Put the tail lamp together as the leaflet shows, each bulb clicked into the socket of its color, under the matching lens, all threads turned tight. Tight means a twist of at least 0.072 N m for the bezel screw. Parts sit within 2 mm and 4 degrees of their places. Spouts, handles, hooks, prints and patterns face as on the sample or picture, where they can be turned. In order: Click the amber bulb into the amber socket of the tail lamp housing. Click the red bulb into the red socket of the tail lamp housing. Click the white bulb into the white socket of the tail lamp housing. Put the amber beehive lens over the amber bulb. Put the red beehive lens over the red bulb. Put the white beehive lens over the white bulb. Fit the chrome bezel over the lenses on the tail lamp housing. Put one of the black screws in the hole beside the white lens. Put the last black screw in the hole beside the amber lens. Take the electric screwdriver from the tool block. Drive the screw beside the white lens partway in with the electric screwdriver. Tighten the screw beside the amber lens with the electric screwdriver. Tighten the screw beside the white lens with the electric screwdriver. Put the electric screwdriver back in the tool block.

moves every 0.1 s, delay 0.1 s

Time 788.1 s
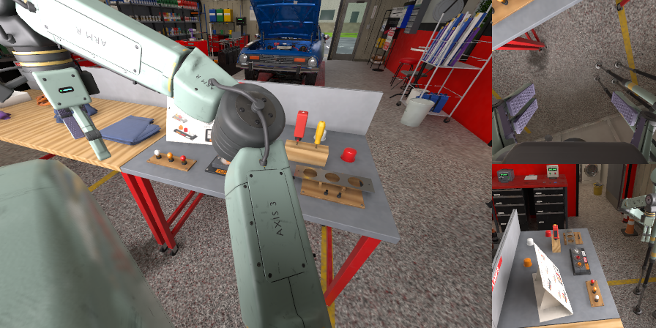C537 R421551338500600500573500432120e499532320 E543537

B517508517
B529514529
B540519540
B549524550
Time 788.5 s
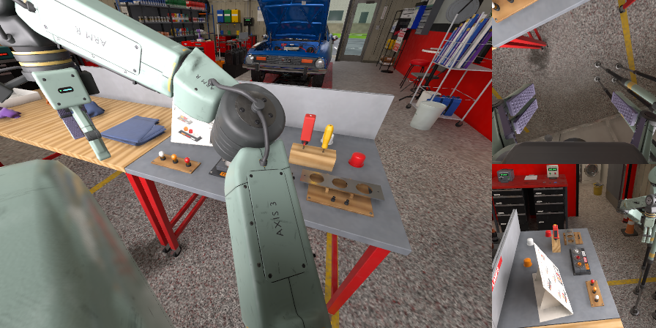C537 R421551338500600500573500432120e499532320 E543537

B554527556
B558529560
B560530562
B558529560
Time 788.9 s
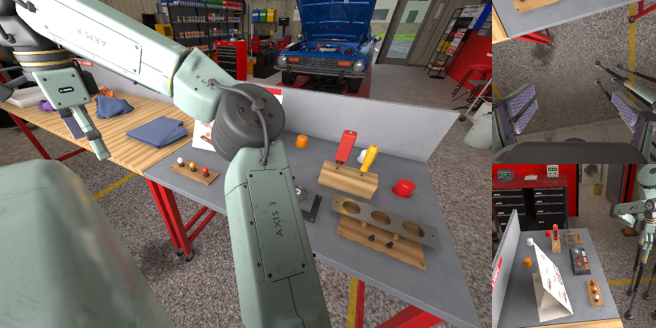C537 R421551338500600500573500432120e499532320 E543537

B555528557
B548524550
B540520542
B530515532
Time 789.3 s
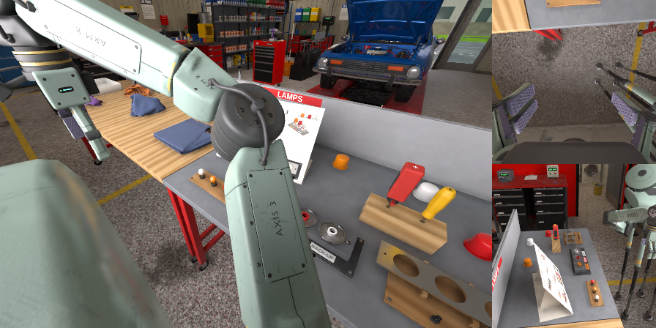C537 R421551338500600500573500432120e499532320 E543537

B519509520
B509503508
hold
hold
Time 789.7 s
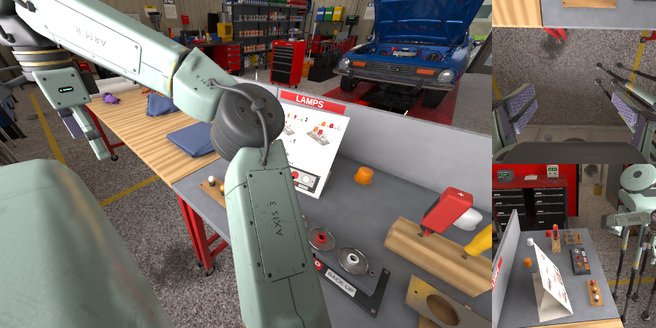C537 R421551338500600500573500432120e499532320 E543537

hold
hold
hold
hold
